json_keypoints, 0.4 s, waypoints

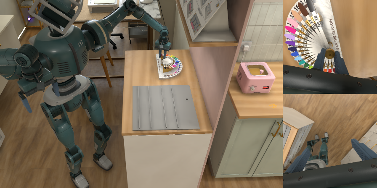R 375 -300 506, 0 0 -100, 0 -100 0, 110. L 149 713 96, 0 0 -100, -96 -29 0, 24. Base. Camera 1137 -554 1191, -51 53 -68, 73 68 -1
{"right": {"points": [375.1, -300.5, 626.1, 375.0, -235.4, 506.2, 375.1, -365.4, 506.1]}, "left": {"points": [149.0, 712.4, 215.5, 128.1, 706.2, 95.5, 170.1, 718.9, 95.6]}, "base": [0.0, 0.0, 0.000]}

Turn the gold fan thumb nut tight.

{"left": {"points": [149.0, 712.4, 216.0, 118.6, 703.8, 96.0, 179.6, 721.2, 96.0]}, "base": [-0.2, 0.0, 0.000]}
